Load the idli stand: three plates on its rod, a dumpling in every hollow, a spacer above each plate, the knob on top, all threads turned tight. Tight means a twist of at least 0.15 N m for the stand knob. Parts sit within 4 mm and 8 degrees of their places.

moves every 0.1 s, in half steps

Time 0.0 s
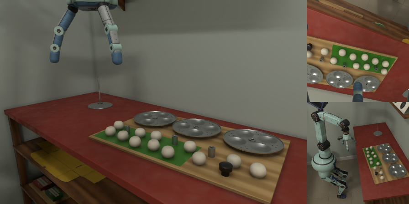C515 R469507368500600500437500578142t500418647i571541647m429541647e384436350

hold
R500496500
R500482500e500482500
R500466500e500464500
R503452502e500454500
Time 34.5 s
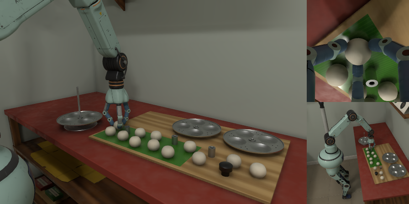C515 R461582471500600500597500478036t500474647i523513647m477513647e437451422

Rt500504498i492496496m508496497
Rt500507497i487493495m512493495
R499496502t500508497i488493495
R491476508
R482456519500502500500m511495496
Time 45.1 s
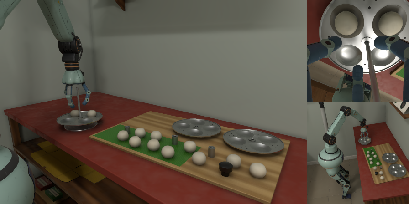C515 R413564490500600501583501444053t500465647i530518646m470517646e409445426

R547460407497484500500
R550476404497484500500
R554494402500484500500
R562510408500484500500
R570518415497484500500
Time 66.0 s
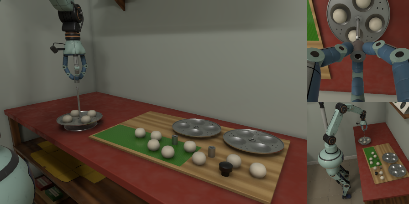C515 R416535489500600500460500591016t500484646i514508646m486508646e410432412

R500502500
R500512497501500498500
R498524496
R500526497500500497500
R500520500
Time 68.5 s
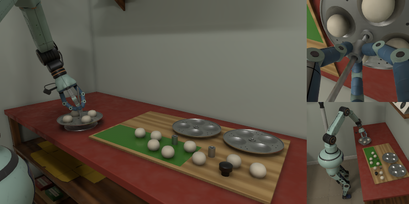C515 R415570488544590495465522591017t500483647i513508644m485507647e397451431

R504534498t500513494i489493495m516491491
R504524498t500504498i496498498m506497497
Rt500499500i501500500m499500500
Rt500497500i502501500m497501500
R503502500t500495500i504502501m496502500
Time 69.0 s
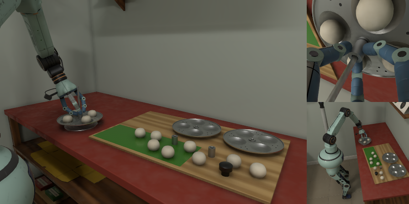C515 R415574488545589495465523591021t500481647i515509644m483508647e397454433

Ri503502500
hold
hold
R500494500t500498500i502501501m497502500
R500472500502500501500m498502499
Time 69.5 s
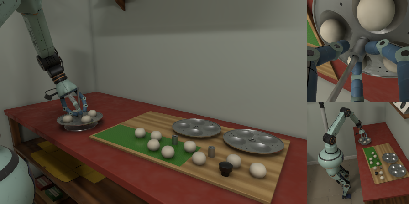C515 R416574488545589495465523591028t500477647i518511645m480510647e397454433

R503452500501500506500i502501502
R504448498502500517500m500501499
R504452498504500527500i501500501
R504456501503500531500i501500500
R504458501503500534500i501500500
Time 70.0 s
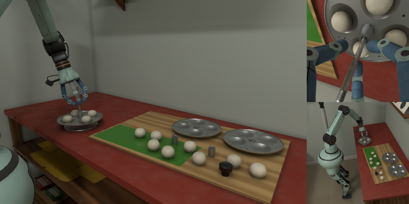C515 R416561488529596497461515591032t500476647i520512646m479511646e402443425

R503460500503500534500
R504458498505500532500
R504448501504502527500
R503440500502502520500
R500438500501500511500
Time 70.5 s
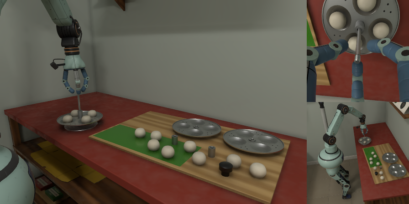C515 R416548488503600500460501592032t500476647i521512646m479511646e410436417

R500444500
R500466500
hold
hold
hold
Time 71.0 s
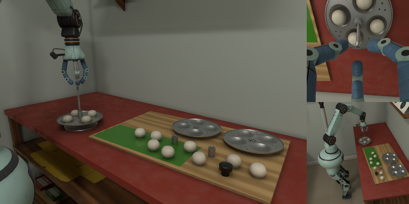C515 R416540488502600500459500591032t500476647i521512646m479511646e410433413

Rm500501501
Rt500492502i507504503m493505503
Rt500473505i524514505m477514505
Rt500457503i540523503m461523503
Rt500452498i543525498m457525498
Rt500467495i531518495m469518495
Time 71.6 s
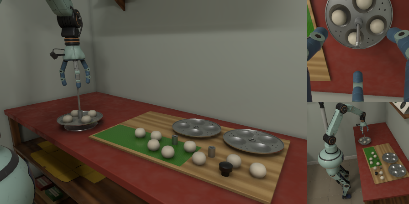C515 R416540488502600500459500591111t500436651i555532652m445532652e410433413

Rt500482495
hold
hold
hold
R530496486500502500500t500506501i495497500m505497500
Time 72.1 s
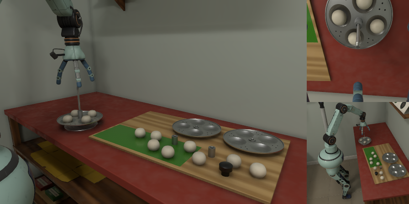C515 R416540488502600500459500591142t500418646i571541647m429541647e410433413

R561492470500504500500t500514500i490494500m510494500
R584490460500504500500t500512500m510494500
R594494458500506500500t500509499i491495499m509495499
R598502462500508500500t500506499i491495499m509495499
R600510466498506499500t500505500i491495500m509495500
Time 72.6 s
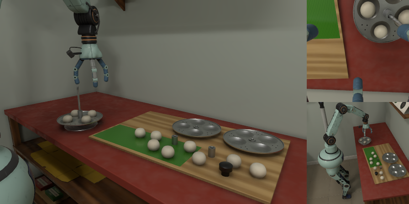C515 R438539479501600501464500593117t500433647i557533647m443533647e418430407

R601516471498506499500t500505500i490494500m510494500
R603522475500508500500t500506500i489494500m511494500
R600528478500508500500t500508500i490494500m510494500
R600530481500506497500t500508500i490494500m510494500
R601534484500506497500t500508500i491495498m506497499
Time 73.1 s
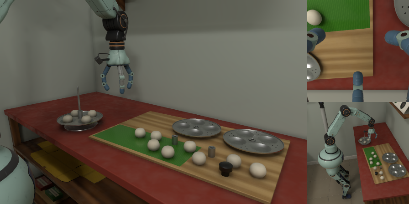C515 R466545473501600500470500595088t500443647i543525647m457525647e431435408

R601536487501508498500t500508500i496498500m504497500
R600536488501508498500t500509500i497498498m504498498
R601538487501506498500t500510499
R600540488501506498500t500502500i495497498m506497498
R600538488500506497500t500506499i490494497m510494497
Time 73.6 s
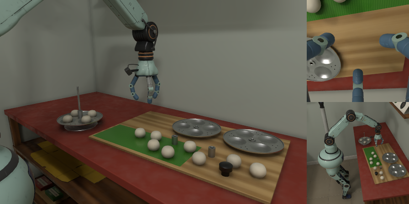C515 R494555470501600501476499597070t500455646i536521645m464521645e447448411

R598536490500508497500t500503499i500501500m499500500
R598536490501508498500t500503498i503502500
R600536488501506498500i505503501
R601536490501506498500
R601534490501508498500m499501500
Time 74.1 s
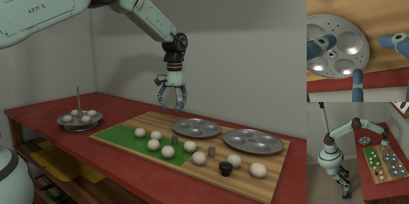C515 R522565467501600501482499598068t500458644i536521644m464521645e463467413

R598530490501508498500
R588526490
R572522491501504498500
R541512494
R514504499
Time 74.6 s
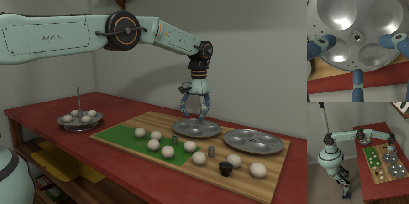C515 R542572465501600501487499599068t500458644i536521644m463521645e474495412

hold
hold
R499506502t500504496i495497493m505497493
R497514500497500500500t500509493i490494489m511494488
R496520499t500512489i490494489m510494489
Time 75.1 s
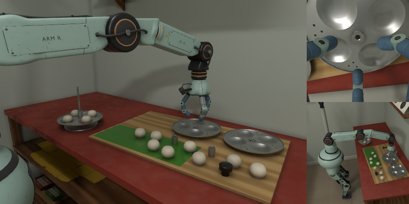C515 R542573465501600501487500599058t500462641i531518639m469518639e474496412

R496522499t500511492i492496494m508495494
R496522499i498499498m502499498
R497524497i498499499m503499499
R498522499t500498503i496497498m504498498
R500520500t500492504i499499500m501499500
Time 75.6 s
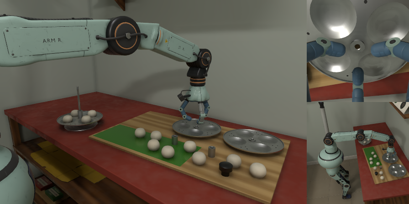C515 R541579464501600500487500599039t500472634i524514632m476514632e474497412

R500518500t500501499
R500514500
R500512500
R500510500m501500500
R500510500t500503498i496498498m504498498
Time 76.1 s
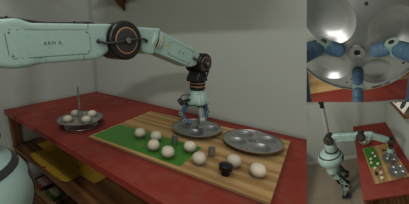C515 R541583464501600500487500599038t500473633i523513633m477513633e474500412

R500510500t500503500i498499500m503499500
Rt500503499i495497498m504497498
Rt500501501i500500501m500500501
Rt500502499i497498499m503498499
Rt500503500i497498501m503498501
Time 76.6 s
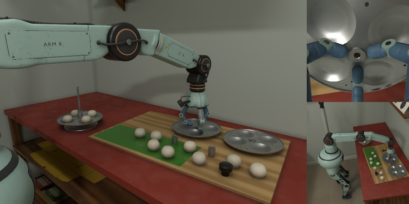C515 R541584464501600500487500599029t500477632i519511632m481511632e474501412

Rt500504501
Rt500504501i497498501m503498501
Rt500504500i496498500m504498500
Rt500504500i496498500m504498500
Rt500504500i496498500m504498500
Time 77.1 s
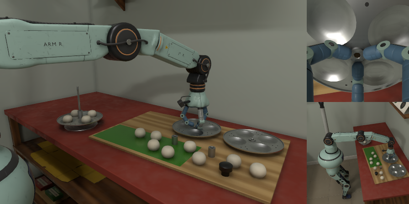C515 R541584464501600500487500599018t500482633i514508633m486508633e474501412

Rt500499500i496498500m504498500
Rt500502498i496498497m504498497
Rt500506495i492495493m508495493
R500502500t500510494i488493490m512493490
hold
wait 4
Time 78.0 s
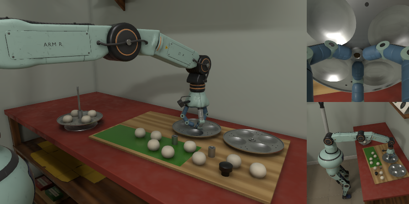C515 R541584464501600500487500599018t500482633i514508633m486508633e474501412

R502498501
R502486501
R500472500
R498476499
R500490500
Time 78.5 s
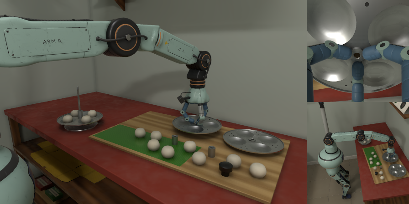C515 R541580464501600500487500599018t500482633i514508633m486508633e474498412

R500498500
hold
hold
R471482507499498502500
R440466513
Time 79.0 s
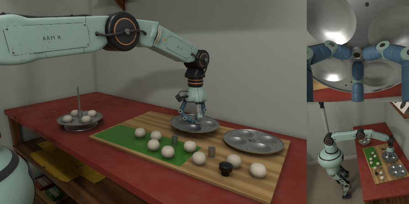C515 R537578466501600500486500599018t500482633i514508633m486508633e473494413

R418454518500496500500
R405456518500494500500
R403452521
R403452521499496502500
R405450521500496503500
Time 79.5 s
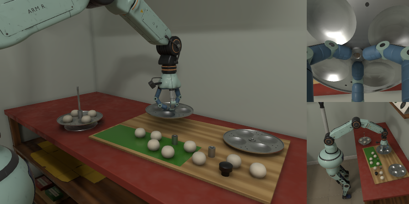C515 R512566471501600500482500598018t500482633i514508633m486508633e459465415

R407446522500496503500
R408442521499494502500
R408440521499494502500
R412438519499496502500
R415436519499496502500
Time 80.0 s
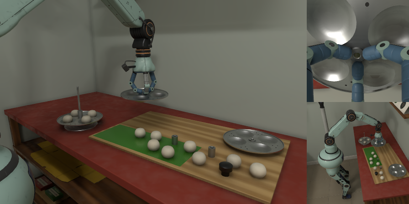C515 R487550475501600500478500598018t500482633i514508633m486508633e443447413

R414438520499496502500
R411440520499496502500
R405448518500494503500
R402460518
R397472519499496502500
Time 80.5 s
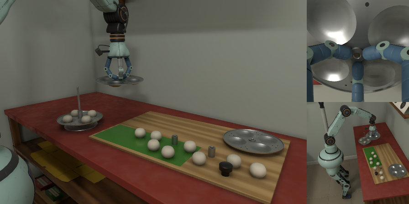C515 R461536480501600500474500597018t500482633i514508633m486508633e429435409

R395484518499494502500
R394494517
R394500517500496500500
R394506519500494500500
R397510519
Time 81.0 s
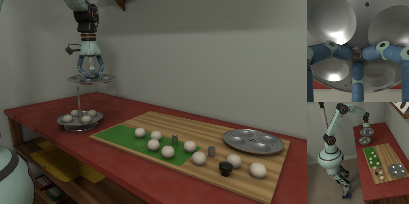C515 R431536484501600500470500595018t500482633i514508633m486508633e417431409

R409514516500496503500
R429514512
R459508506
hold
R500500500
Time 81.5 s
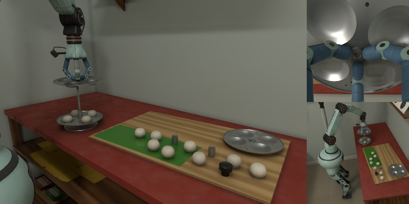C515 R418539486500600500468500595018t500482633i514508633m486508633e411432411

hold
R499500502
R491508511497500497500
R485516519493500496500
R487520516
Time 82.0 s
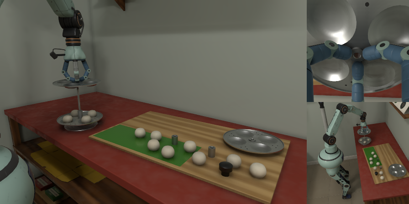C515 R416541488502600497468504595018t500482633i514508633m486508633e410434415

R496518505
R500510497
hold
hold
hold
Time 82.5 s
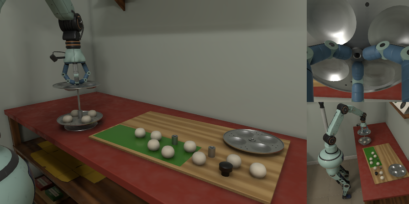C515 R416543489502600497468503595018t500482633i514508633m486508633e410435416

R500524500
R500552500
R502564501
R500564500
R500564500
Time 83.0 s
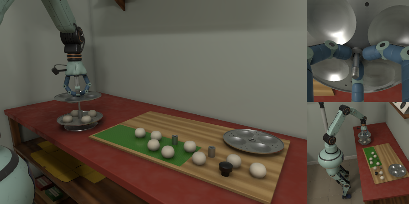C515 R416558489502600497468504595018t500482633i514508633m486508633e411441422

R500564500
R500550500
R500532500t500507495i491494493m510494492
R501516498t500502499i497498498m503498498
Rt500499500i501501500m499501500
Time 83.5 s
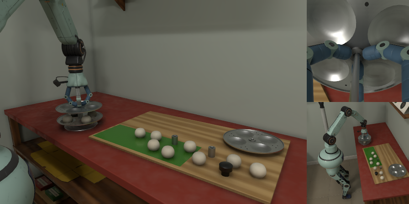C515 R416568489502600497469503595018t500482633i514508633m486508633e411446427

Rt500497500i503502500m497502500
Rt500495500i505503500m495503500
Rt500496500
Rt500498500
hold
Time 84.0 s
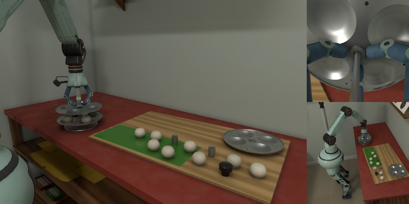C515 R416568489502600497468503595028t500477633i519511633m481511633e411446427

R500494500t500499500i502501500m498501500
R500466500m498501500
R500434500
R499414502
R499408502
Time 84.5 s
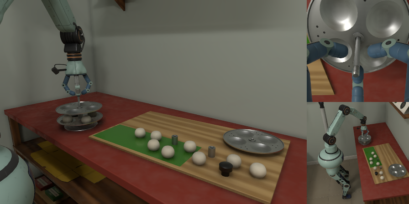C515 R416553489502600497468503595031t500476633i520512633m479512633e411440421

R500412500
R500426500
R500458500
hold
hold
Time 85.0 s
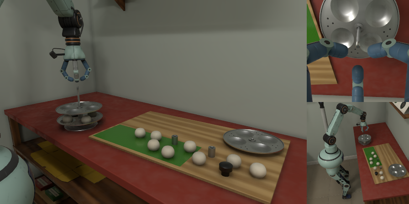C515 R416540489501600497468503595031t500476633i520512633m479512633e410434415

hold
R500500500t500499500
Rt500493505i506504505m494504505
Rt500479512i522513514m479513514
Rt500459515i535520515m465520515
Rt500454509i540523509m460523509
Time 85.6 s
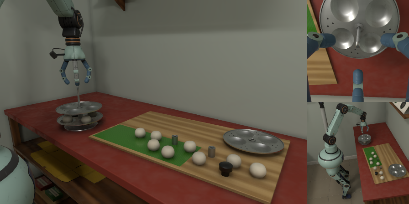C515 R416540489502600497468503595088t500448648i545526648m455526648e410435415

Rt500463502
Rt500479498i520511498m480511498
hold
Ri505503499m495503499
R504500495t500505500i495497500m505497500
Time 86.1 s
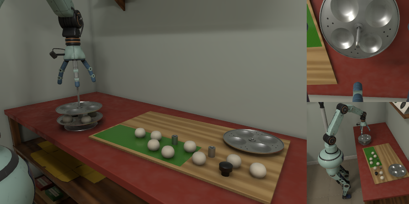C515 R416540488502600497468503595142t500418647i571541647m429541647e410435415

R519502474500502500500t500514500i490494500m510494500
R539506449500504500500i490495500m510495500
R557512433501508498500t500509499i491495499m509495499
R568518429501510498500t500505499i491495499m509495499
R577524434500510500500t500504500i491495500m509495500
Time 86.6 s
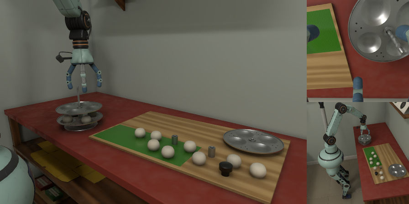C515 R430544474502600498475503597113t500434647i555532647m445532647e414429407

R581530442500510500500t500505500i491495500m509495500
R584536450500510500500t500506500i496497500m504497500
R587540457500510500500t500508500i496498500m504498500
R588542461500510500500t500499500i497498500m503498500
R589542464501510498500t500503501i489494500m511494500
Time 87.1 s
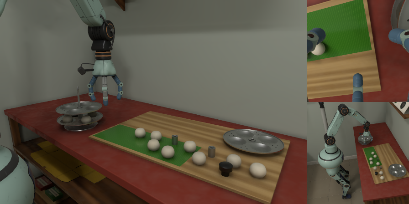C515 R454554461500600498484502599098t500440647i548528647m452528647e426431405

R589544467501510498500t500502500i499500500m501500500
R589544467501510498500i497499500m503498500
R590542465501510498500t500503499i505503500m495503500
R586540464501510498500
R575536465500508500500
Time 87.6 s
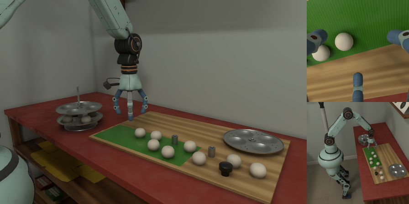C515 R479566452500600499493501600094t500445646i547528647m453527647e440439406

R561528472500506500500
R534514484501504498500
hold
R500500500
hold
